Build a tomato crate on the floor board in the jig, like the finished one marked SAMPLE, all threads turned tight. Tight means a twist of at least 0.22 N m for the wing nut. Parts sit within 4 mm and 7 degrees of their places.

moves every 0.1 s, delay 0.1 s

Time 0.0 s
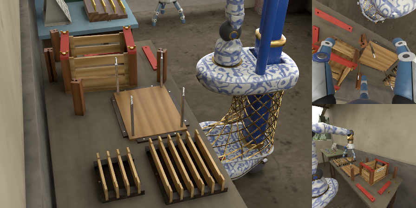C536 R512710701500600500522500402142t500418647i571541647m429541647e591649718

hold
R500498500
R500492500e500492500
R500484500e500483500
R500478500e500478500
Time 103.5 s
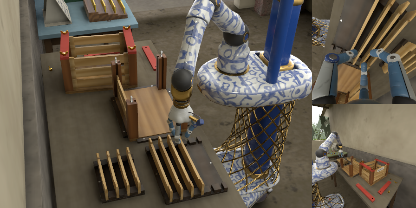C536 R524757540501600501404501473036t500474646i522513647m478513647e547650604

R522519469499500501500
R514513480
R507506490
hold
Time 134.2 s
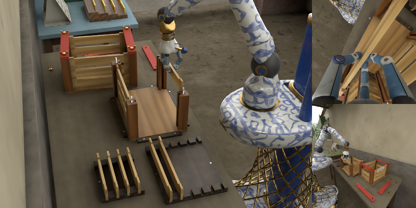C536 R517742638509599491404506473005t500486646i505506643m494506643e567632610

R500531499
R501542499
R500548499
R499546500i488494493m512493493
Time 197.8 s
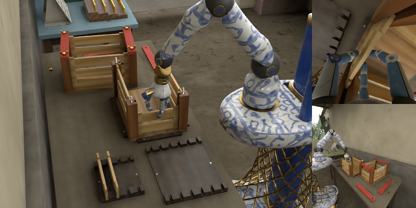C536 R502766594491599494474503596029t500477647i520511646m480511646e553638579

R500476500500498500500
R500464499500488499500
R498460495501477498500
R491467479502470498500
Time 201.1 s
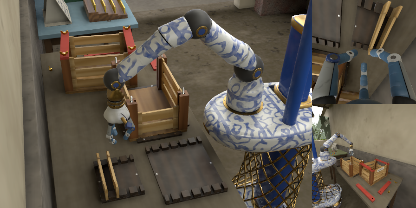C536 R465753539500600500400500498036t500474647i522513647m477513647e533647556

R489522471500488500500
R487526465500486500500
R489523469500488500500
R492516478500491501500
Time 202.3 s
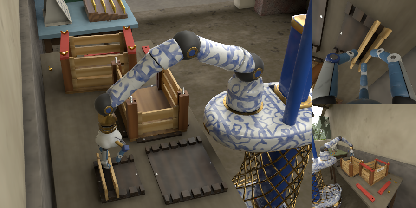C536 R459767522500600500404500474036t500474647i522513647m477513647e524663548

R499535503
R500530501
R500520500
R500510500
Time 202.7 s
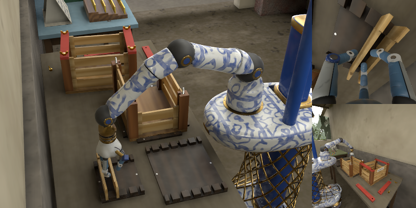C536 R458781524501600500403500474036t500474647i522513647m477513647e520670547

hold
hold
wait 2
Rt500504500i498499500m502499500
Rt500509500i493496500m507496500
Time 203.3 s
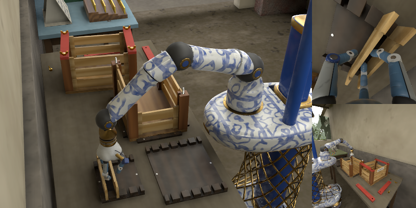C536 R458783524500600500403500474036t500474647i522513647m477513647e519672547

Rt500513500i490494500m510494500
Rt500506500i490494500m511494500
Rt500506500i495497500m505497500
Rt500502499i499499499m503498499
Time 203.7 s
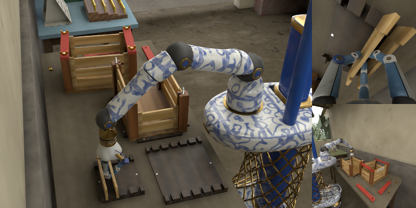C536 R458783524500600500403500474016t500485647i514508647m486508647e519672547

Rt500508496i495496496m505496496
Rt500512494i489492493m511492493
Rt500515492i485490491m514490491
Ri489491493m511490493
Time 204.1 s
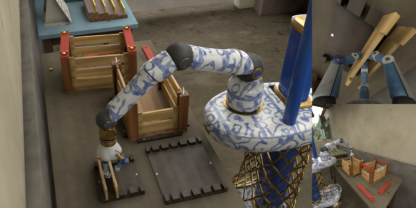C536 R458783524500600500403500474010t500486647i510507645m490507645e519672547

Rt500515492i493491495m507491495
Rt500514493i494491495m506491495
Rm506490495
R500498500i495490495
R500488500m505489494
R500476500
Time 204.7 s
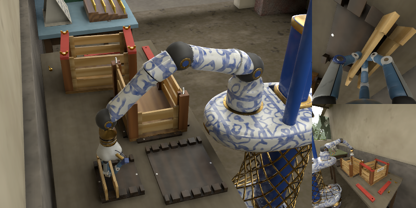C536 R458782524500600500403500474006t500486647i507506644m493506644e519672547

R501460500
R501447500t500515492i496490496m504489496
R500439500
R500436501
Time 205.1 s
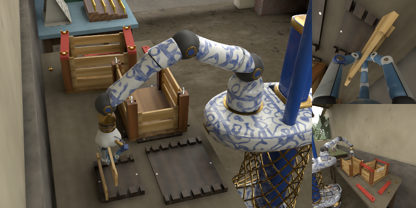C536 R458764524500600500404499474006t500486647i507506644m493506644e524662549

R501435506
R503438513501501500500t500516491i497490496m503489495
R504446524501509499500
R505457535500519499500i498490496m502489496
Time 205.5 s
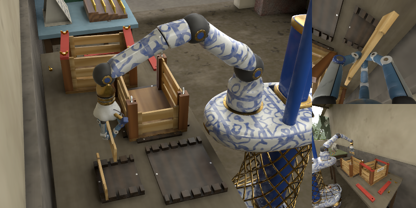C536 R459737527499600500403499476006t500485647i507505644m493505644e531650553

R507468545500528499500
R508476552500535499500t500517491i499490497m501489496
R509485557500537499500
R509491562500536499500
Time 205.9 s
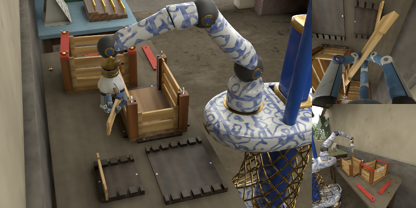C536 R462724547500600499402500520006t500485647i507505644m493505644e538640561

R509495561500535499500
R509498559501536500500
R509500557501537500500
R509501558500538499500
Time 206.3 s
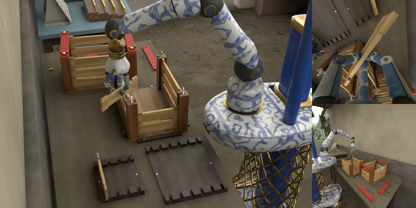C536 R466723573499600499426500568006t500485647i507505644m493505644e543635569

R509501560500538499500
R509502562501536500500t500515493i490493493m510493493
R509502563501522500500
R510503564
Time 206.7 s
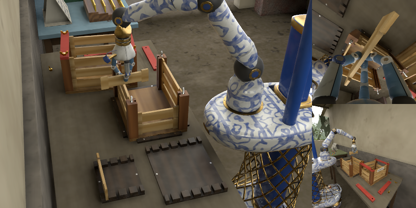C536 R470723599500600499471500596005t500486647i506506644m493506644e543633575

R510503564e491505519
R510503564
R510503564501500500500
R510504564
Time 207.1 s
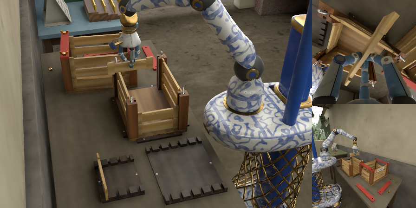C536 R474725627500600499473501596005t500486647i506507644m494507644e539635584

R509504564
R509505563
R509505560
R509504555
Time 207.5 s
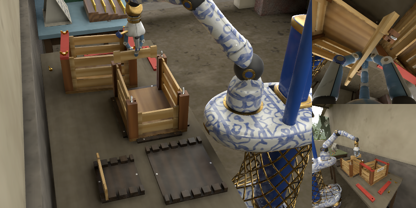C536 R478727655500600499474501596005t500486647i506507644m494507644e534641597

R507503541
R504502527
R502501513
hold
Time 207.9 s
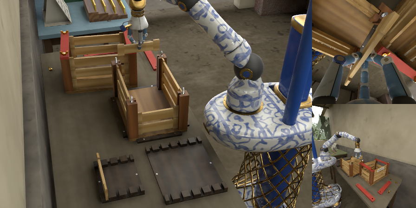C536 R481728671500600499474501596005t500486647i506507644m494507644e531647609

hold
hold
hold
R499504500499500497500
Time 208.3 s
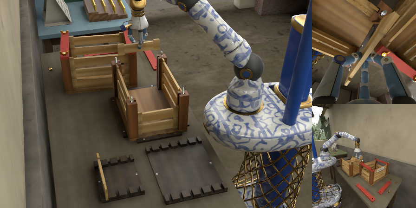C536 R481728671500600500474500596005t500486647i506507644m494507644e531648609

R499510499498500494500
R498513500497500493500
R498512500497500493500
R499510500
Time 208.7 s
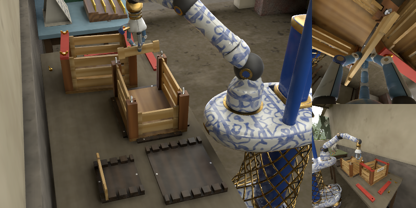C536 R480732671508600496474506596005t500486647i506507644m494507644e528652611

R500509499499500498500
R501506498
R501505499500499500500
R500504499500498500500
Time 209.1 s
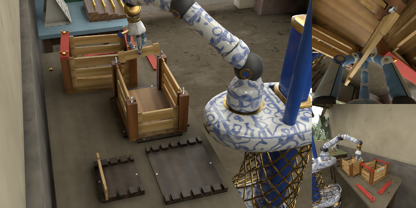C536 R480736671511599495474508596005t500486647i506507644m494507644e525656613

R499504499
R498504500
R497504501500500501500
R498504501499500503500
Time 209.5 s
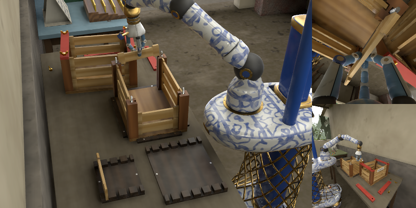C536 R480738670512599495472508596005t500486647i506507644m494507644e525657613

R500504501499500505500
R500503499499501505500
R501503498499502504500
R501504499499503503500
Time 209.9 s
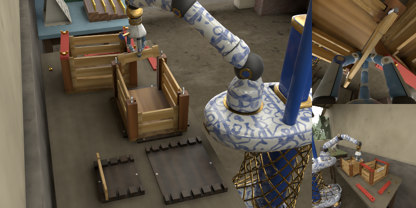C536 R480739670505600494473508596005t500486647i506507643m494507644e526655614

R500503499499502503500
R499503500499500503500
R498503500499498503500
R498502500
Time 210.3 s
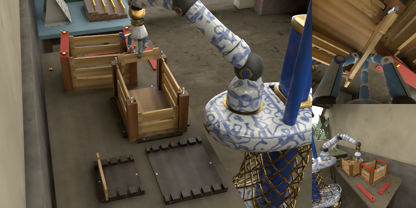C536 R480741670501600492474508596005t500486647i506507643m494507644e527654614

hold
hold
R500500500
R502501501
R502502501
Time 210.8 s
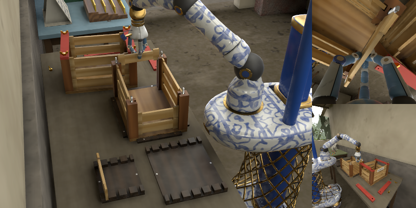C536 R480741671500600492473508596005t500486647i506507643m494507644e528654614

R501504500
R501510500
R500519500
R500530500
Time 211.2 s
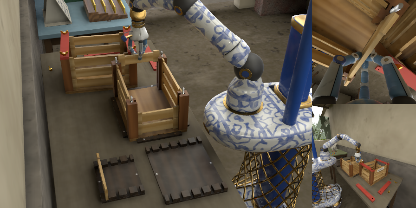C536 R481744671500600492473508596005t500486647i506507643m494507644e528654615

R500539500
R500543500
R500543500
R500543500
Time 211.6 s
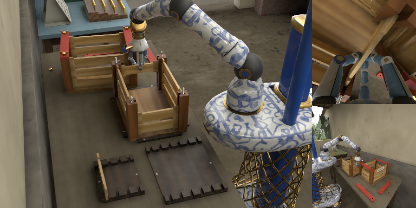C536 R481759671501600492473508596005t500486647i506507643m494507644e524660617

R499541500
R499543500
R498530502
R500517501
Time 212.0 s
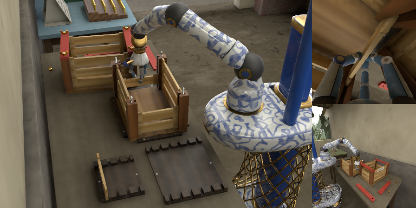C536 R481777670500600494473506596005t500487647i506507643m494507644e520668619

R499512501
hold
hold
R500500501500500500500
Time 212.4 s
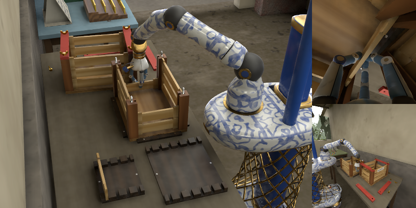C536 R481782670500600494473506596005t500487647i506507643m494507644e519671620

hold
hold
hold
R500500500500500500500
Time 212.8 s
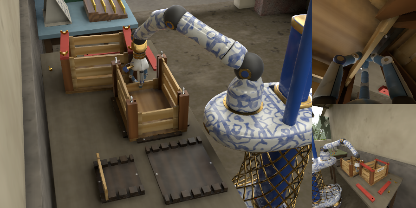C536 R481782670499600495473505596005t500487647i506507643m494507644e519671620

hold
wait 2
Rt500513493i493492494m508492494
Rt500506497i497496497m503496497
Rt500499500i501500500m499500500
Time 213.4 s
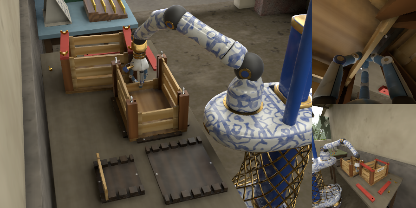C536 R481782670499600495473505596006t500486647i506507643m494507643e519671620

Ri502500500m498500500
Rt500499500i503501500m497501500
Rt500498500m497501500
Rt500497499i503501500m497501500
Rt500492500i510504502m491503502
Rt500494500i510503503m490503503
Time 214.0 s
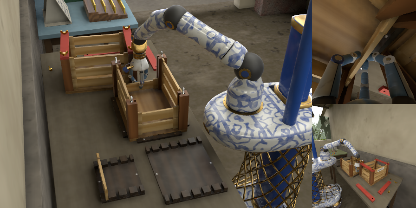C536 R481782670499600495473505596014t500482647i510509643m490509644e519671620

Rm493502502
Rm496501501
hold
hold
R500489501498500499500t500497500i504501501m497502501
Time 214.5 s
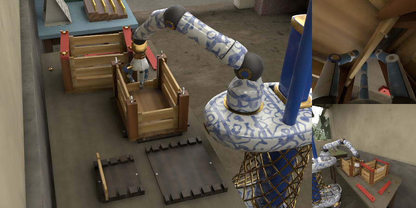C536 R481782670499600495473505596029t500477647i519512646m481511646e519671620

R500477502497499499500
R500461503498496500500i503501500m497501500
R499448504499492500500
R499439503499487499500
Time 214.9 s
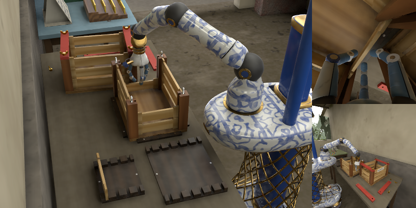C536 R481773670499600493471506595035t500474647i522512647m478513647e521666619

R499436499499484499500
R496442483500480500500
R493451465500476500500
R490463451500478500500
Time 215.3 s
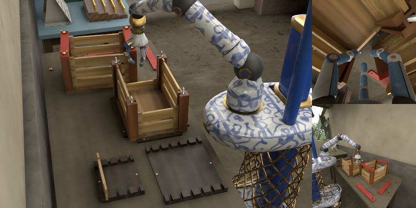C536 R480748669500600494449506586036t500474647i523513646m477513646e528654615

R488474444500481500500
R487482439499484500500
R486486437499486499500
R486490438500488499500
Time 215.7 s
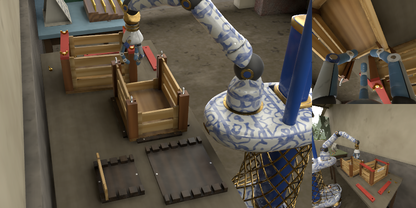C536 R475735646501600495426504568036t500474647i523513646m477513646e533643601

R487493438500489500500
R487496437499489500500
R487497437499490500500
R487498438500489501500
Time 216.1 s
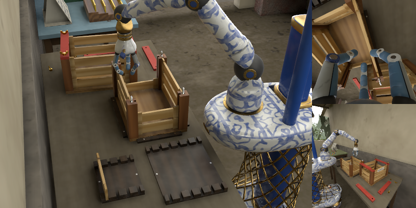C536 R469732619502600495416505554036t500474647i523513646m477513646e536638590

R487500438500488501500
R487503437500488500500
R487506438500487500500
R487508438499487501500
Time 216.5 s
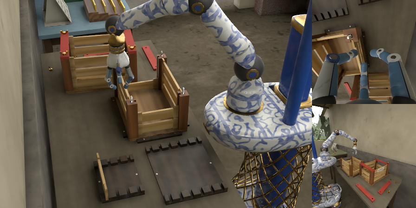C536 R463732592503600496408504538036t500474647i523513646m477513646e536638580

R488510439499487501500
R488513439500486501500
R487516440500485501500
R488520441499485501500
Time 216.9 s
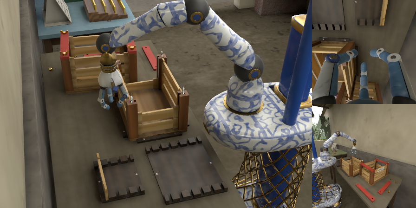C536 R458737565503600497402503519036t500474647i523513646m477513646e532643570

R488524442499485502500
R489528445500485502500
R489531447500484502500
R490533451499485501500
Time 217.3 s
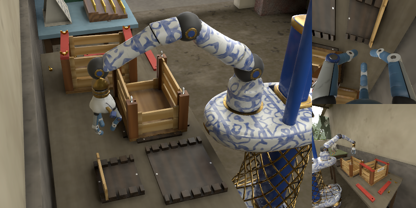C536 R453747540502600498400502496036t500474647i523513646m477513646e525654560

R491532458499487501500
R494526469499489502500
R496518481499493502500
R498509491499497501500
